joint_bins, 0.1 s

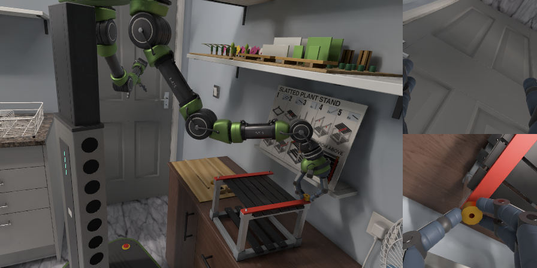R joints 61 30 72 -7 -64 -167, 384 -774 1017, 1 2 -100, -31 95 2, 16, tips 0 -17 145, 12 16 145, -12 16 146. L joints 41 36 76 -30 -114 -46, 531 685 1111, 33 34 -88, -94 6 -33, 126, tips 0 75 145, 12 -74 147, -12 -74 147. Torso joints 771. Base. Camera -440 -1066 1471, 66 68 -32, 73 -67 8

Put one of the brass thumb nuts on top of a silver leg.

128 128 128 128 128 128 1 128 128 128 128 128 128 128 128 128 128 128 128 128 128 128 255 128 128 128 128 128 128 128 128 128 128 128 128 128
